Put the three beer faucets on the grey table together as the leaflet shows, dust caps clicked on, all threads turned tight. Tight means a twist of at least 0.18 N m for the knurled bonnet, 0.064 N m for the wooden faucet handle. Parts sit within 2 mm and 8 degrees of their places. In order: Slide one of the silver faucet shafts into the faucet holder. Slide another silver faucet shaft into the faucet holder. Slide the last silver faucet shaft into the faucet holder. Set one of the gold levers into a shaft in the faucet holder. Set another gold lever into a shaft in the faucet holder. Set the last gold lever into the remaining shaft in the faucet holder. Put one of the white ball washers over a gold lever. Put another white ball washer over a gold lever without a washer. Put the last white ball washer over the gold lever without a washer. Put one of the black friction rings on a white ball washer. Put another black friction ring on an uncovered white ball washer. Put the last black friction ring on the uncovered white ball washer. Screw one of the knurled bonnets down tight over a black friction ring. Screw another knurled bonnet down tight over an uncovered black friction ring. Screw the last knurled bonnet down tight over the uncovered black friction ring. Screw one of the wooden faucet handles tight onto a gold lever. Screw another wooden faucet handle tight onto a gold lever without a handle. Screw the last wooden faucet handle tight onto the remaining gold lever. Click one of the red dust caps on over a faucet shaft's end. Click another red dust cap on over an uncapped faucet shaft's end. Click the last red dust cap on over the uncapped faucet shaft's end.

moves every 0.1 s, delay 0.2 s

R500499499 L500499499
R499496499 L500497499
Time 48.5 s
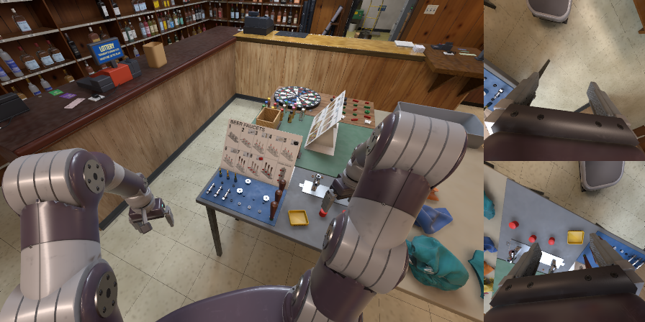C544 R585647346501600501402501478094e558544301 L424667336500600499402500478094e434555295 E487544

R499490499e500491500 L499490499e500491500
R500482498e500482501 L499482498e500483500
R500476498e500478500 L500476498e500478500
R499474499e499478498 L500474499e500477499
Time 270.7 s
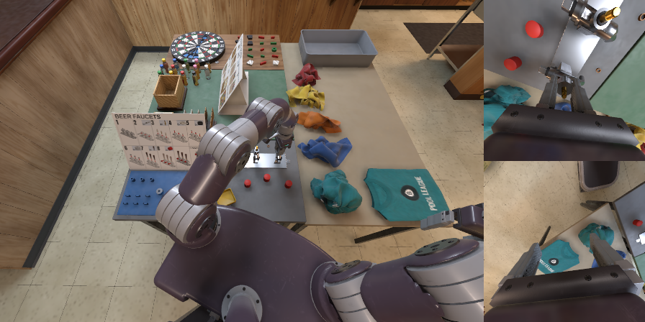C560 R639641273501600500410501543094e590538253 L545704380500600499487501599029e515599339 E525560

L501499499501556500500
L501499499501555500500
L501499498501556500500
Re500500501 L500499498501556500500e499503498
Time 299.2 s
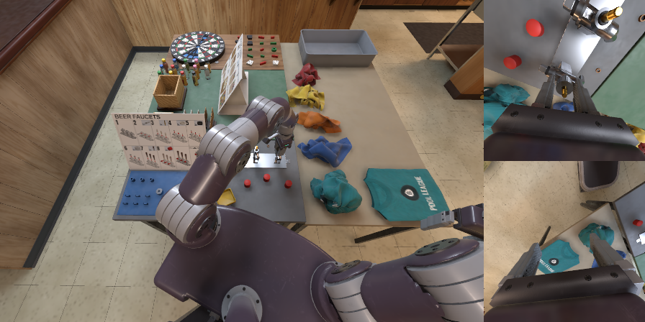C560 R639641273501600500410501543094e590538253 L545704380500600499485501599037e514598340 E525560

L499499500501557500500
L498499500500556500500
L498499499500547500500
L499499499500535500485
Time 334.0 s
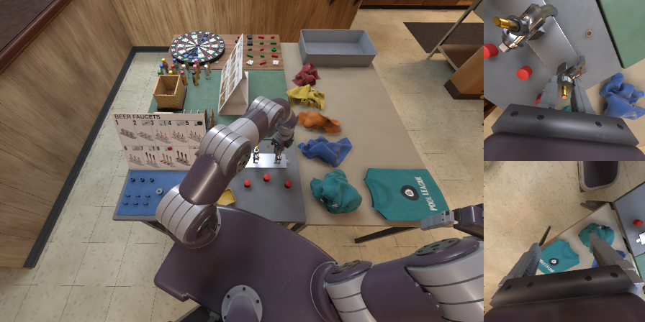C560 R639641273501600500410501543094e590538253 L545704380500600500574500568029e515598339 E525560

hold
hold
hold
hold
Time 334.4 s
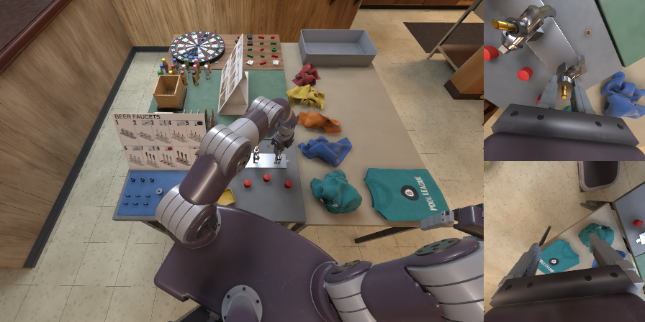C560 R639641273501600500410501543094e590538253 L545704380500600500575500567029e515599339 E525560

L498499499500509500500
L498499499500519500500
L499499499500523500500
L499499499500524500500
L498499499500524500500
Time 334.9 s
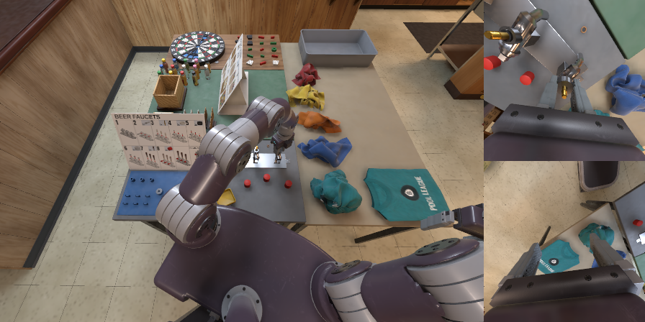C560 R639641273501600500410501543094e590538253 L545704380500600500585500553029e515599340 E525560

L498499500500522500500
L498499500500514500500
hold
L499499499
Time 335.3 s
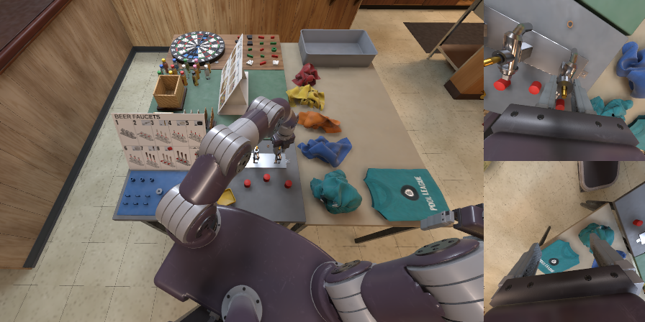C560 R639641273501600500410501543094e590538253 L545704380499600500597501523030e515599340 E525560

hold
hold
L499499499500496499500
L499499499500491499500
L499499499500488500500
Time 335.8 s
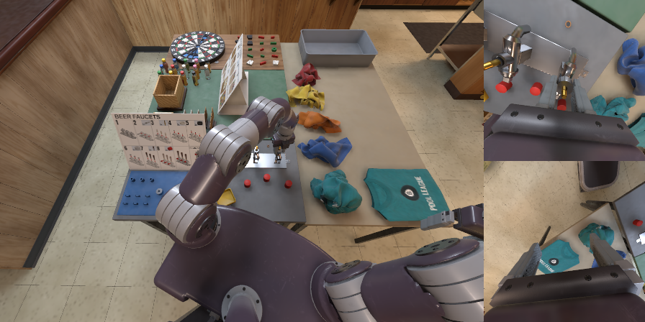C560 R639641273501600500410501543094e590538253 L545704380499600500598501522029e515599340 E525560

L499499500500504500500
hold
hold
hold
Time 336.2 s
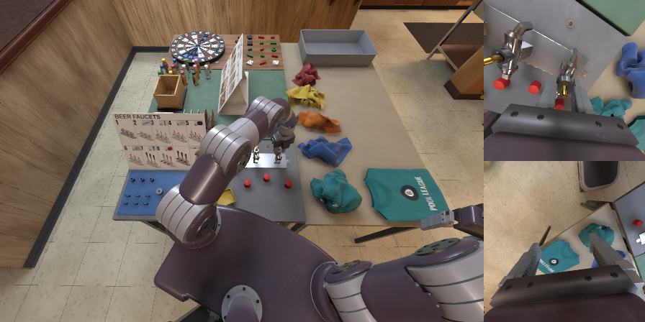C560 R639641273501600500410501543094e590538253 L545704380500600499597500525030e515599340 E525560

hold
L499499500500510500500
L499499500500517500500
L499499499500512500500
hold
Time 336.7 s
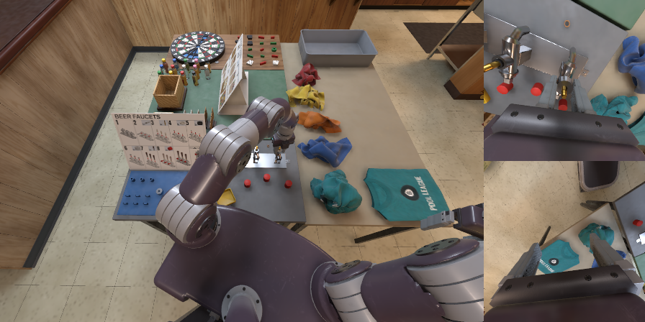C560 R639641273501600500410501543094e590538253 L545704380499600499599501515029e515599340 E525560

L499499499500501499500
hold
hold
L499499499501500500516
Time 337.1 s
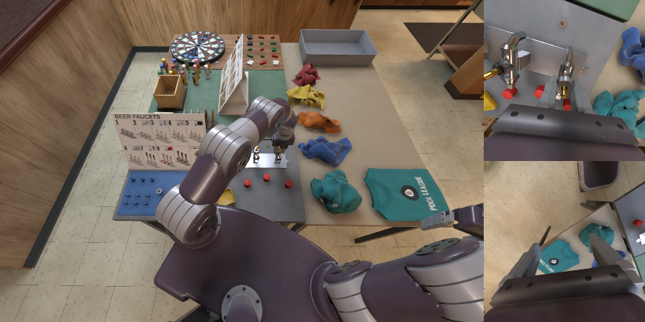C560 R639641273501600500410501543094e590538253 L545704380500600499600500507029e515599340 E525560

hold
hold
hold
hold
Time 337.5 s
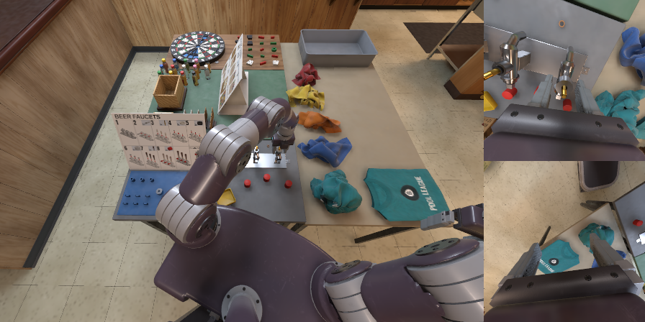C560 R639641273501600500410501543094e590538253 L545704380500600500600500507045e515598340 E525560

hold
L498487500500492500500
L497475499499482500505
L490469497499473499500
L479470494500467499500
L461481488500462500500
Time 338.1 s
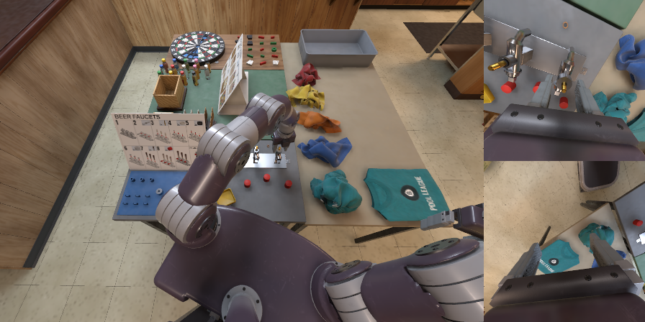C560 R639641273501600500410501543094e590538253 L545699380500600500598500520049e514594339 E525560

L446493484499458500500
L439498482499457500500
L438498482499457501500
L438498481499457501500
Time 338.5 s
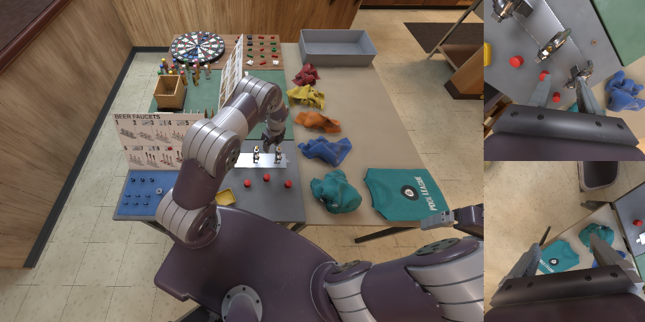C560 R638641273501600500410501543094e590538254 L530691375501600500572499569050e505580338 E525560

L438499481499457500500
L439499481499458500500
L438499481499457501500
L438499481499457501500
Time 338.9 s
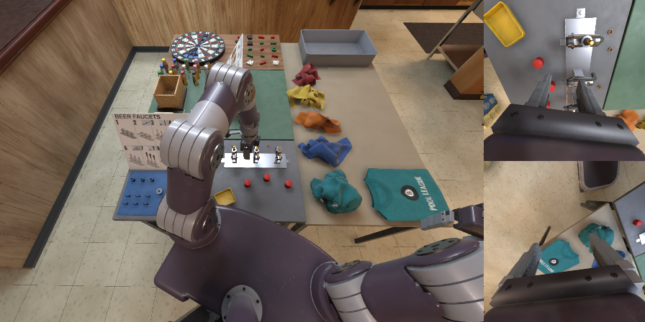C560 R639641273501600500410501543094e590538253 L504690368501600500515500599050e491571337 E525560

L438499482499458501500
L438499482499457501500
L439499481499457501500
L439500481499457501500
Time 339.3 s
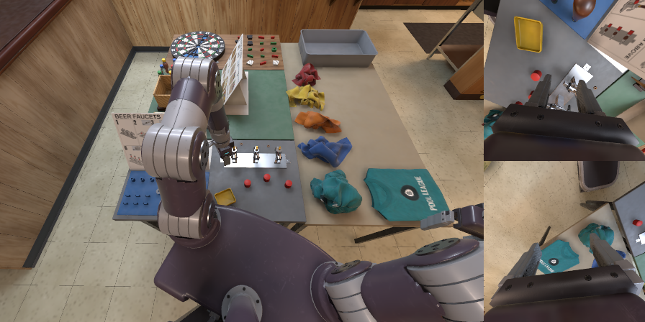C560 R639641273501600500410501543094e590538254 L477690360501600500452501588050e474567336 E525560

L438502480499457501500
L439505480499458501500
L439509481500459501500
L442517482500464502500
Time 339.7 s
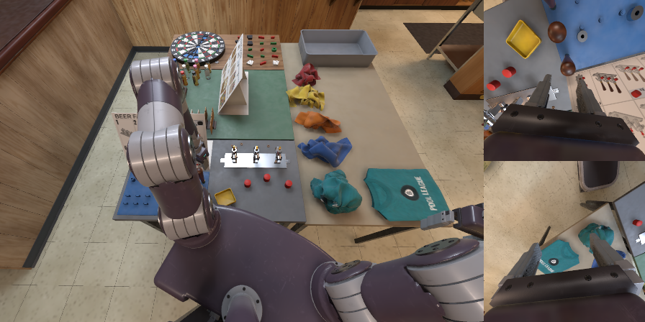C560 R639641273501600500410501543094e591538254 L452690352502600500409502541050e456566332 E525560

L444524481499468502500
L447529483499472501500
L451532484500476501500
L455531485500479502500
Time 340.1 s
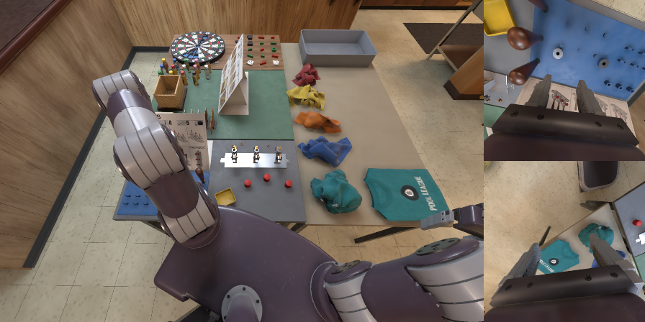C560 R639641273501600500410501543094e591538254 L427697345502600500401502486050e437573329 E525560

L462527487500482502500
L470521490500486502500
L477516492500489501500
L485510494500493501500
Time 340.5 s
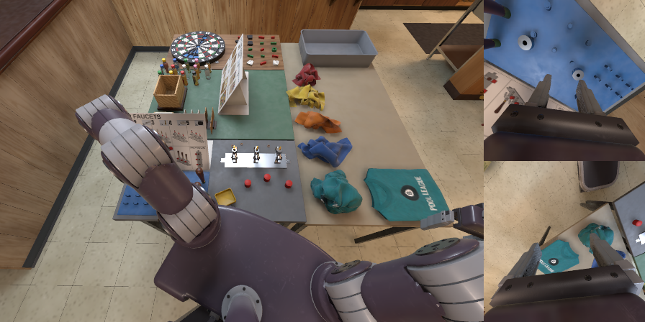C560 R639641273501600500410501543094e591538254 L409711339502600500411501455050e422586326 E525560

L492505496500496501500
L496502498
hold
hold
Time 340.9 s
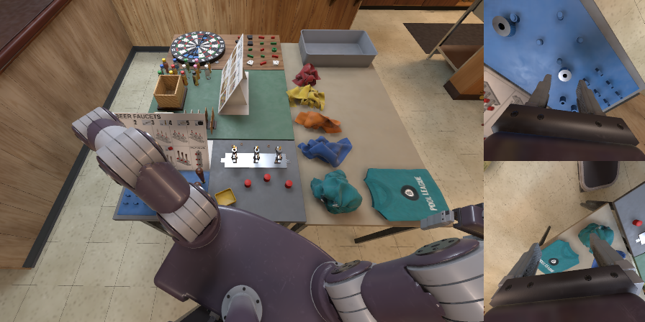C560 R639641273501600500410501543094e591538254 L401716337501600500417501444050e417592324 E525560

hold
hold
L502499500
hold
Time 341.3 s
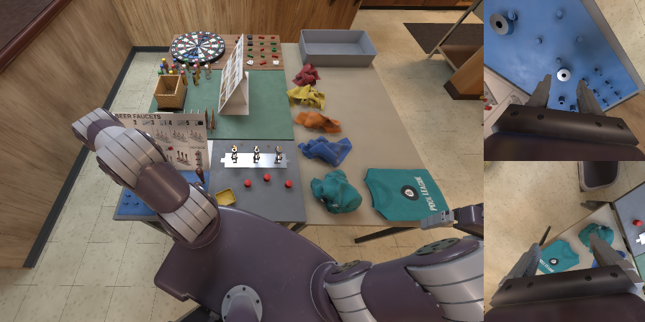C560 R639641273501600500410501543094e591538254 L401716337501600500417500444050e417592323 E525560

hold
hold
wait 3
L501509499500500500491
L501519499
